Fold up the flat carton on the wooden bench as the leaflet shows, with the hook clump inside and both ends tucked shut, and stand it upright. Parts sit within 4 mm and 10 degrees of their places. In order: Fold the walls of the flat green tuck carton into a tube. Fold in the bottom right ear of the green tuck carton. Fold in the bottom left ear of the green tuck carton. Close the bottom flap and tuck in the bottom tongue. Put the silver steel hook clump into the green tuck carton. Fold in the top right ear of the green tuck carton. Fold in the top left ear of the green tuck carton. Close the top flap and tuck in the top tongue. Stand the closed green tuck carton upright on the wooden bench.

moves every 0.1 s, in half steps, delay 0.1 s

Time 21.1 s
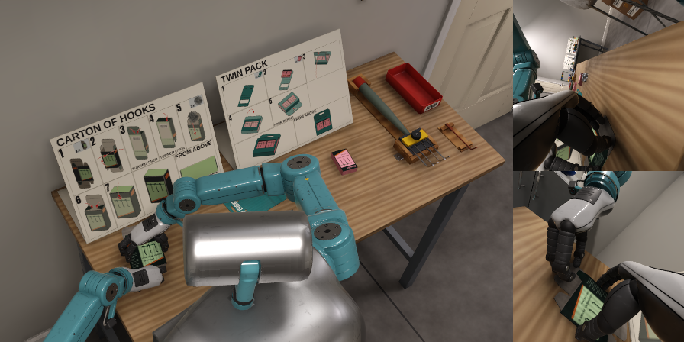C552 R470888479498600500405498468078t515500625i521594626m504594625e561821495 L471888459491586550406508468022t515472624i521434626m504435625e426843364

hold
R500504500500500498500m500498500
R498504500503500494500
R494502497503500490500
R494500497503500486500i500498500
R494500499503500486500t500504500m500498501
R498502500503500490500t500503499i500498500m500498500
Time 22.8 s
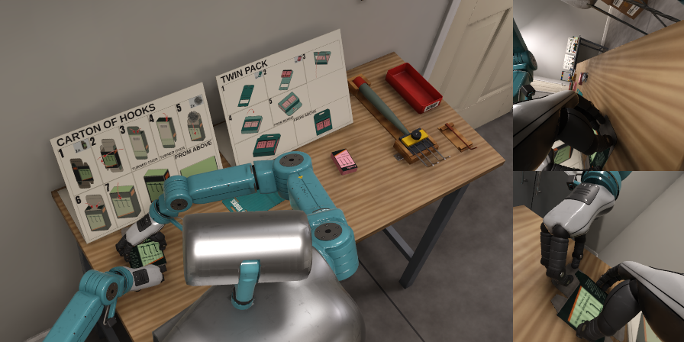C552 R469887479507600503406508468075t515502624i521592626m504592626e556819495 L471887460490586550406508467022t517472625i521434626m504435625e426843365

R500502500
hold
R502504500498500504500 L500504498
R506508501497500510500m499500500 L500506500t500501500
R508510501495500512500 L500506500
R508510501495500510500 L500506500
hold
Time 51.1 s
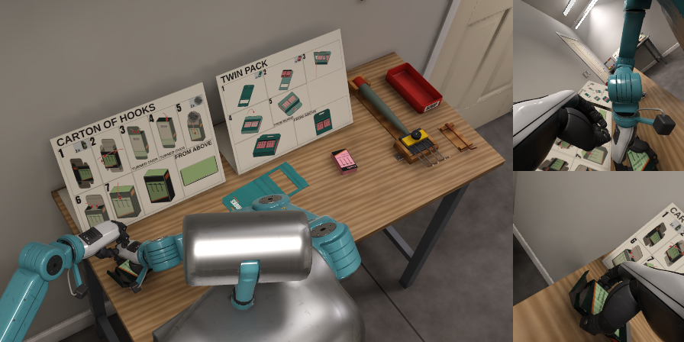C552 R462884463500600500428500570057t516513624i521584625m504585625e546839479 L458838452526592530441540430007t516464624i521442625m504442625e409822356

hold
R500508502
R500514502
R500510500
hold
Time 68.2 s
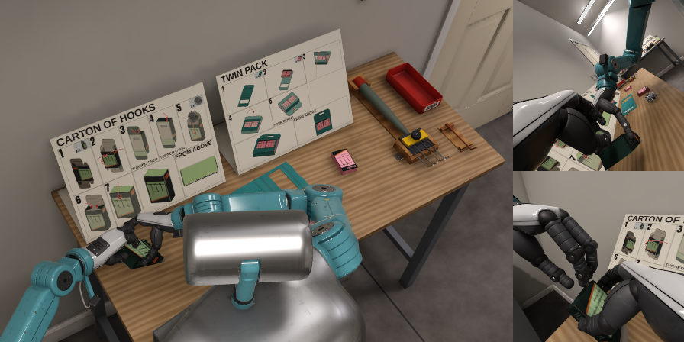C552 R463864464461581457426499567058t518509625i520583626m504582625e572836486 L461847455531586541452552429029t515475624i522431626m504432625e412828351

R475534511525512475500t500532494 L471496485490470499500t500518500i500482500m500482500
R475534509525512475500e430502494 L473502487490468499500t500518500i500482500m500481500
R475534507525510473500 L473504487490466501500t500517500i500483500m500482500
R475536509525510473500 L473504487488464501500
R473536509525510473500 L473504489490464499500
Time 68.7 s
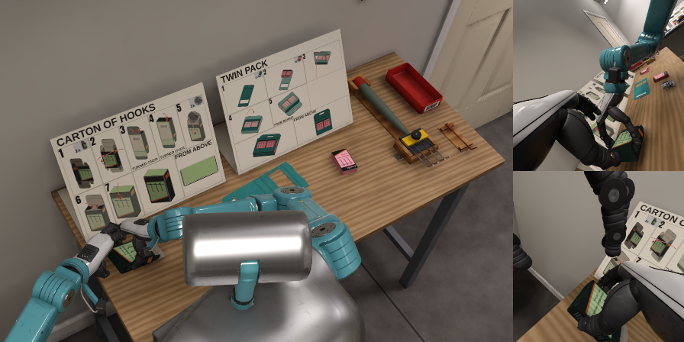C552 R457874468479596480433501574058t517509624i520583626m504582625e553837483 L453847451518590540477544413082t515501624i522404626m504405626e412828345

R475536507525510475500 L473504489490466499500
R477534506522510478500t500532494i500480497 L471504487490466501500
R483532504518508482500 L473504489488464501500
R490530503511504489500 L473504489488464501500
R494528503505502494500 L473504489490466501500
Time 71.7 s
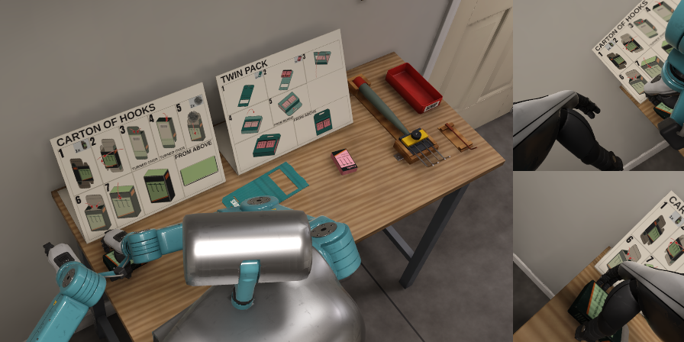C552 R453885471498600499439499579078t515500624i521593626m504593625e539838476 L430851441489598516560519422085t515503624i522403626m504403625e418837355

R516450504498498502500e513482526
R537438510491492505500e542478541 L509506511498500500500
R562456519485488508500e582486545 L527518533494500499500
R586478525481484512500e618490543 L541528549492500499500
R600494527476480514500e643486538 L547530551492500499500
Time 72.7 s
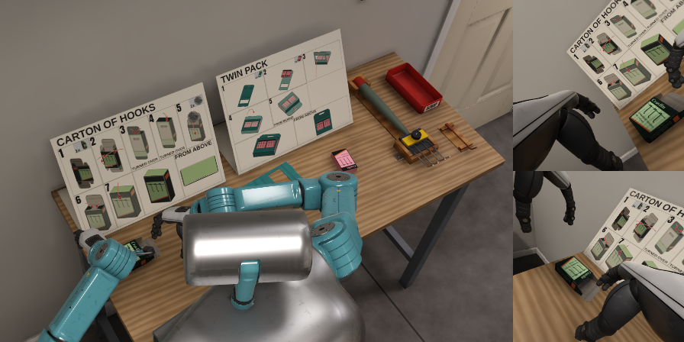C552 R490874479484593467420507559078t515500624i521593626m504593625e594822489 L446861459492600505561509421085t515503624i522403626m504403625e432842379

R598504527476480514500 L537528544492500499500
R592504526477482512500 L536526540494500499500
R586504527479486512500 L534524538494500499500
R582504527481486512500e547476475 L534524538494500499500e528492537
R586504525480484514500e539488474 L530528535496500500500
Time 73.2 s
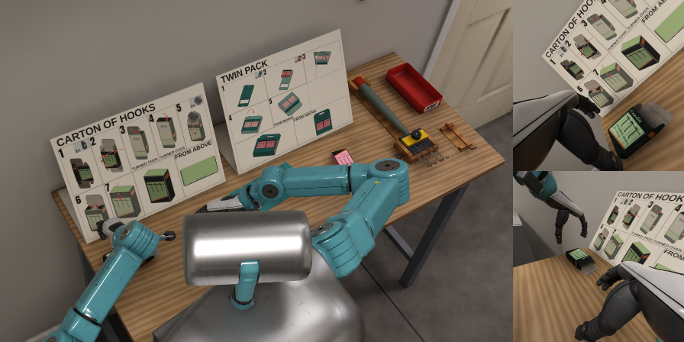C552 R515875485480582447411507544078t515500624i521593626m504593625e613808484 L456868470492600498561503421085t515503624i522403626m504403625e441841391

R596504524476480516500 L527538531496500500500
R602502527476478516500 L520534522
R602502527476478518500 L511518511
R578502521480484514500
R537500508489492507500
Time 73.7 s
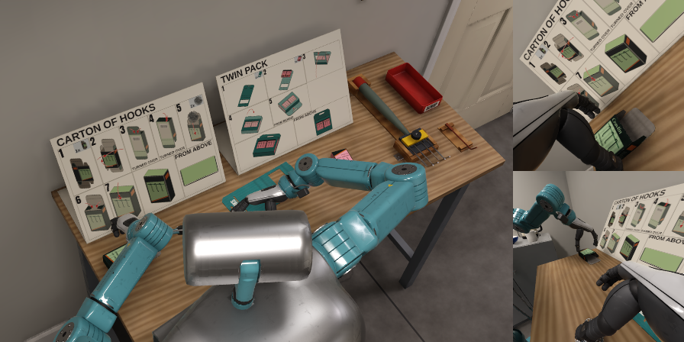C552 R541875492480567428404501527078t515500624i521593626m504593625e618807481 L461875476492600495561501421085t515503624i522403626m504403625e446841394

R508500499496496502500
hold
hold
R502520496t500505500i500497499m500496500 L500520498498504498500t500495500i500504500m500505500
R505540492 L498538498498508498500
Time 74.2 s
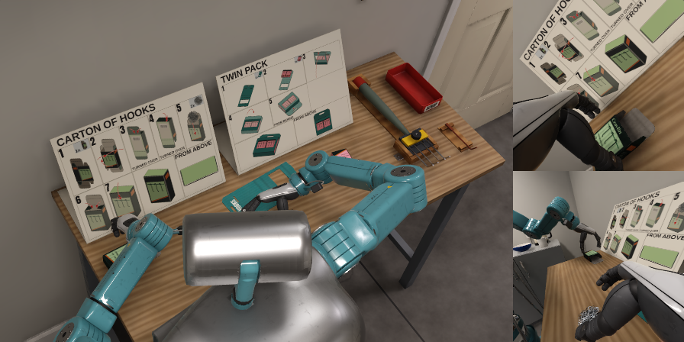C552 R544875492481564426403500525078t515500624i521593626m504593625e617808481 L461876476493600495561501420085t515503624i522403626m504403625e446841394

R503544488500500498500t500504500i500497500 L498542498
R501540488t500507500i500497500m500497500 L498536498500504500500t500497500m500501500
R501534490t500501500i500499500m500499500 L500530498t500490501i499505501m500503500
R499528492t500499500 L500526498t499500500i500501500m500500499
R499516494m500501500 L500516500t500502500m500499500
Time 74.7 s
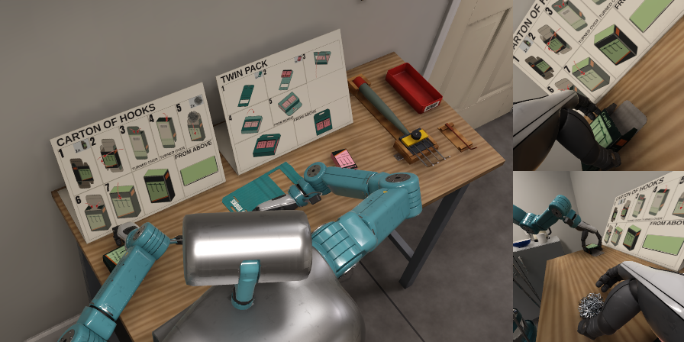C552 R544886489481564426403500525067t515507624i521588625m504588625e616814480 L461885475493600495557499418070t515494625i521409626m504409625e447844391

Lm500499500
hold
hold
Rt500503500i500496500m499498501 Lt500498500i500501500m500503500
Rt500509500i500491500m500492500 Lt500492500i500507500m500508500
Rt500512500i500487500m500488500 Lt500489500i500510500m500512500
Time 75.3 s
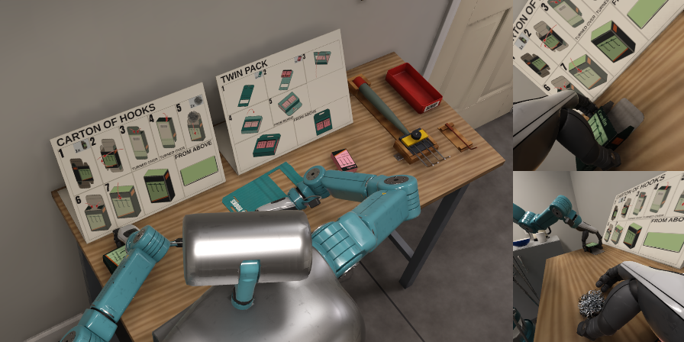C552 R544887489481565426403500525064t515507624i521585625m505587625e616815480 L461887475493600495557500418070t515496625i521410626m504411625e447844391

Rt500512500i500487500m500488500 Lt500489500i500510500m500512500
Rt500510500i500488500m499488500 Lt500502500i500510500m500501500
Rt500501500i500499500m499501500 Lt500495500i500501500m500501500
Rt501508499i500495499m499502500 Lt500487499i499503499m500502499
Rt501515497i500491498m500501499 Lt501478498i499505499m500505499
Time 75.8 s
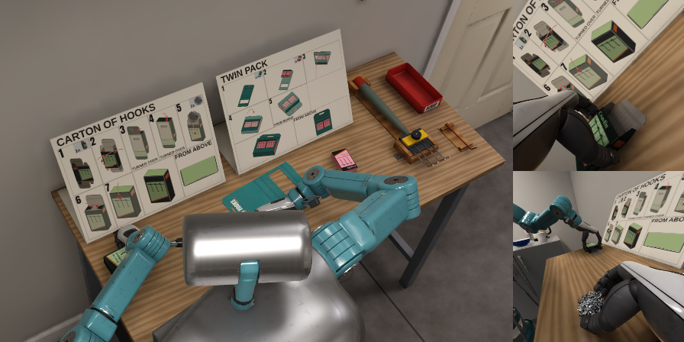C552 R544887489481564426403500525048t515514625i521578626m505577625e616815480 L461887475493600495557500418061t515492625i521416626m504416626e447844391

Rt501517497i500489498m500499500 Lt501482499i499508500
Rt501518497i500486498m500496500 Lt501482498i500512499m500509498
Ri499485498m499495500
hold
Li500511499m501508499
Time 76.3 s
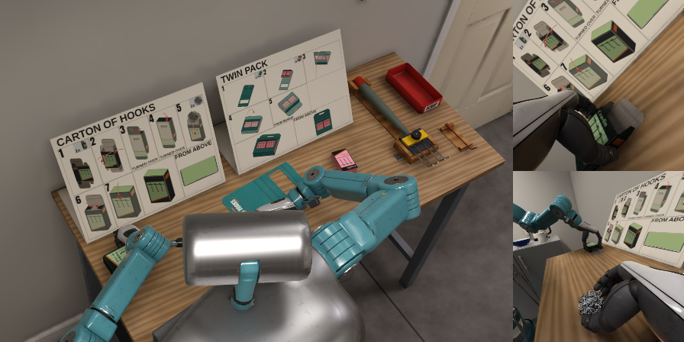C552 R544887489481564426403500525046t515516624i521577626m505576625e616815480 L461887475493600495557500418059t515491624i521417625m504417625e447844391

hold
R500496500 L500496500
R492466497502502498500 L498470496502500496500
R481432494504506496500 L497442492505500490500
R463420488509512491500 L496442485510502485500e470494483
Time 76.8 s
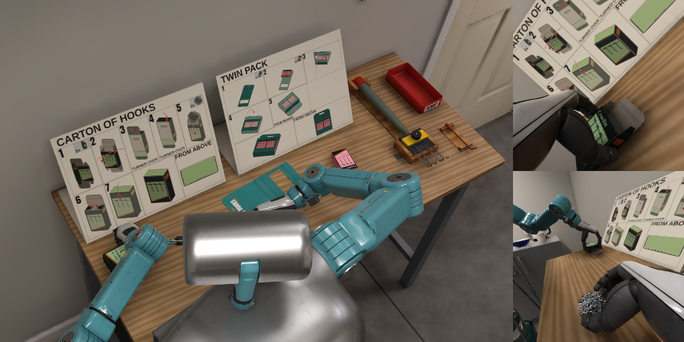C552 R542880488481566427404501527046t515516624i521577626m504576625e618809480 L460880475497600497557499418059t515491624i521417625m504417625e445844390

R445428484513516487500 L494456481514502479500
R432436479518520486500 L492468477517502474500
R424440476520522486500 L493474475517502472500
R426444476519520488500 L493476475517502474500
R430448478517520490500 L494478477517502476500
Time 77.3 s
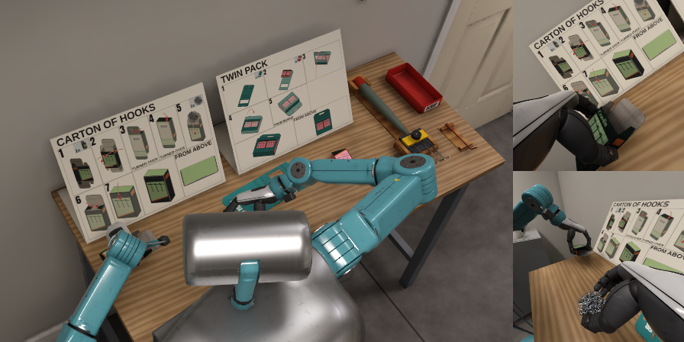C552 R525863483479579443410508543046t515516624i521577626m504576625e620797481 L460871469519597512555499417059t515491624i521417625m504417625e437846378

R430450478517520488500 L494480477517502476500
R426448478520522486500 L493480475517502474500
R422446478520524486500 L491478475517502474500
R420444479522526486500e407574542 L493478475517502472500
R418442479522526486500e372570549 L493478475517502472500
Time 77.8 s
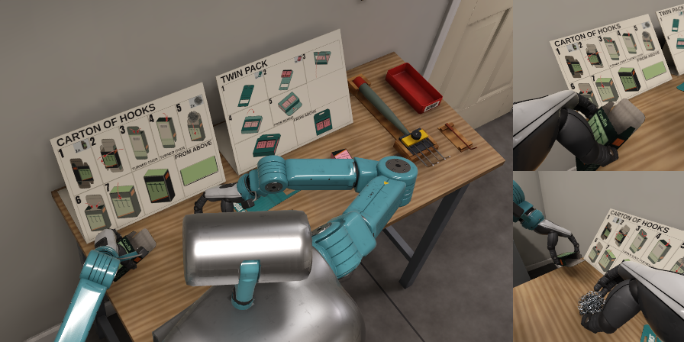C552 R505849477480590462422509561046t515516624i521577626m504576625e606811488 L459865463542587526554500416059t515491624i521417625m504417625e433849364

R418442477522524484500 L493476473519502472500
R418444475522524484500 L494482479515500477500
R418444475522524484500 L497492490507500489500
R422450476520522484500e326472511
R426460476518520484500e351442504
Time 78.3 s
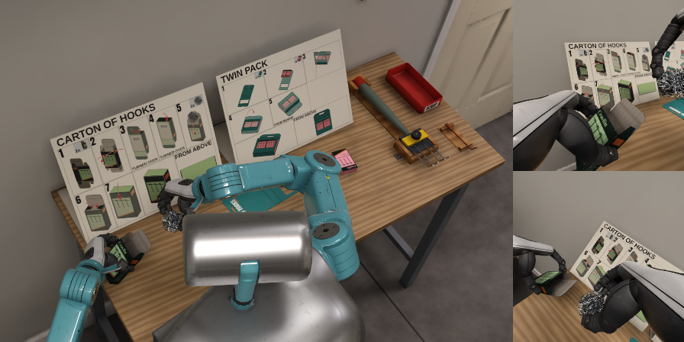C552 R483834472487598484438505578046t515516624i521577626m504576625e561816496 L458861459555577534553500415059t515491624i521417625m504417625e432850354

R438482477517518488500e388438498
R454514483513512491500e428460492 L500500500
R471528491507508495500e464482494
R488518497
hold
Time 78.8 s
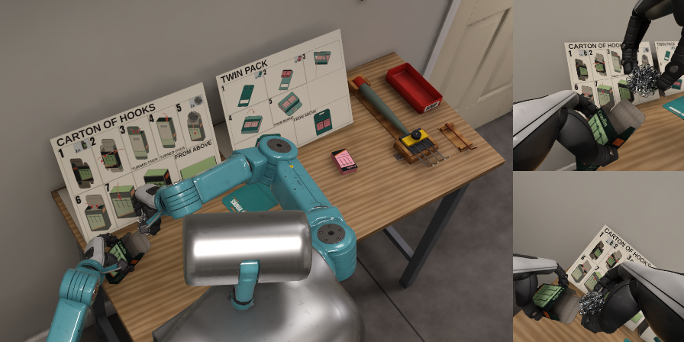C552 R472836469493600495447501585046t515516624i521577626m504576625e543807495 L458861460555577534553500415059t515491624i521417625m504417625e432850355

hold
hold
R496520496502500500500e500498500
R493540493e498496500
R491542491502500498500e494502497
R491536491e490510495
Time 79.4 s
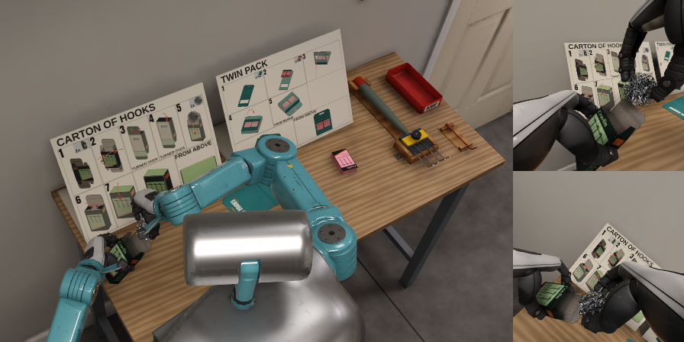C552 R471841468493600496447500585046t515516624i521577626m504576625e542807495 L458861459555577534553500415059t515491624i521417625m504417625e432850355

R489528491
R489522493
R487518493
R487516493
R492510495
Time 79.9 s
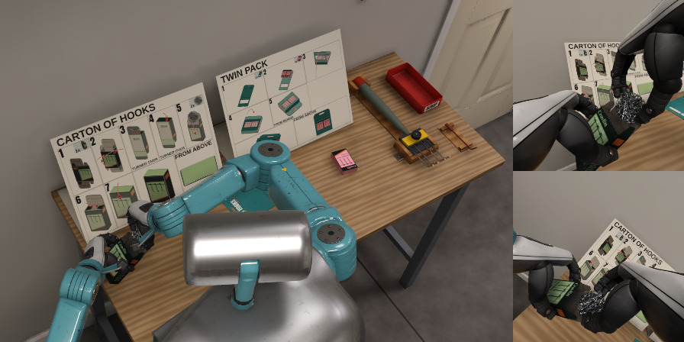C552 R468848465494600496447500585046t515516624i521577626m504576625e539810493 L458861459554577534553500415059t515491624i521417625m504417625e432850355

hold
hold
Rt501513498i499489498m501497499 Lt502477497i499512499m499509499
Rt500504500i500496500m500499500 Lt503469495i499518498m499512498
Rt500499500i500501500m500501500 Lt503468494i499519498
Rt500499500m500502500 Lt502467494m500513498
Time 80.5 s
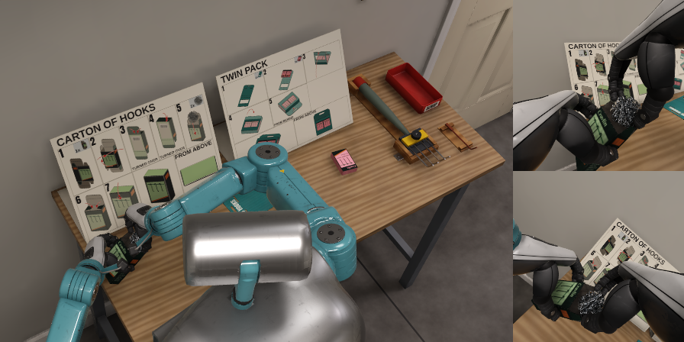C552 R468848465494600496447500585047t515515624i521578626m504576625e539810493 L458861460555577534553500415058t516490624i521417625m503417625e432850355

Rt500499500i500502500m500502500 Li500520497
Rt500498500i500502500m500503500
Rt500495500i500506500m500506500
Rt501493500i500507500m500508500
Rt501495500
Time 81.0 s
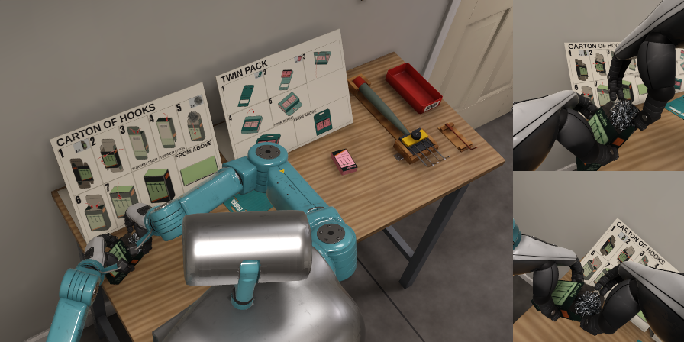C552 R468848465494600496447500585056t514511624i521583626m504581625e539810493 L458861460555577534553500415058t516490625i521417625m503417625e432850355

hold
hold
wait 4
Lt500467494m501512498
R500498500
R502486500
